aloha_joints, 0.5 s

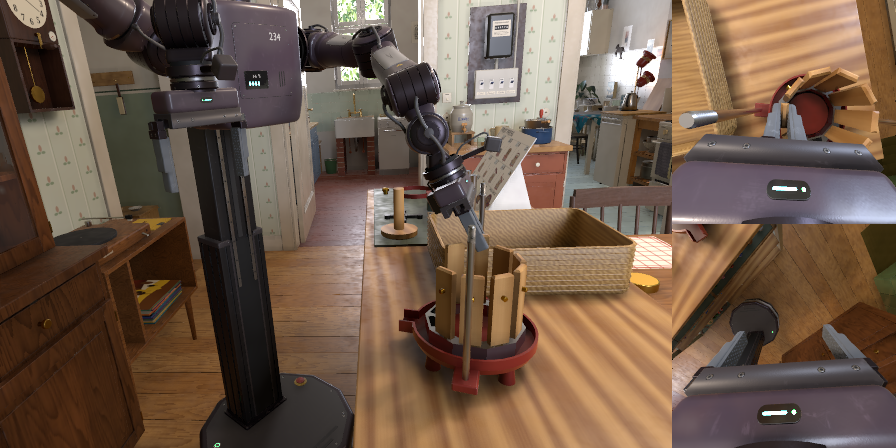R joints -17 122 15 122 -69 23 136, 392 -351 337, 0 0 -100, 0 -100 0, 110. L joints 85 -14 -116 34 -63 -9 -18, 674 -21 180, 43 15 -89, 33 -95 0, 9. Torso joints 921. Base. Camera 935 -682 447, -63 71 -31, 76 65 -6
[1.488, -0.250, -2.020, 0.598, -1.102, -0.149, -0.311, 0.08, -0.301, 2.134, 0.269, 2.127, -1.204, 0.402, 2.366, 1.00, 0.921, 0.000, 0.000, 0.000]

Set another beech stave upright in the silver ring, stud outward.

[1.448, -0.272, -2.039, 0.542, -1.074, -0.145, -0.331, 0.00, -0.302, 2.134, 0.269, 2.127, -1.204, 0.403, 2.366, 1.00, 0.921, 0.000, 0.000, 0.000]
